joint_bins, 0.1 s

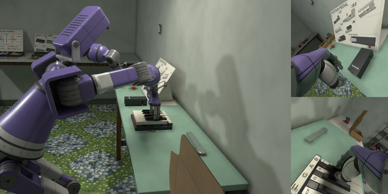R joints 132 0 -119 61 -76 110 -14, 548 -75 887, 0 -5 -100, -38 -93 5, 6, tips 15 36 124, 23 56 125, 6 58 125, -10 43 56. L joints 151 64 -114 122 65 -93 102, 498 304 973, 1 0 -100, -70 -72 -1, 27, tips 15 -26 125, 23 -67 125, 6 -68 125, -10 -40 66. Torso joints 352. Base. Camera -112 -1142 1415, 46 83 -32, 88 -47 5

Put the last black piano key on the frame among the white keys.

128 129 128 129 128 128 128 11 128 125 129 128 130 128 128 129 128 128 128 128 128 128 128 128 128 128 128 72 128 128 128 128 128 128 128 128 128 128 128 128 128 128 128 128
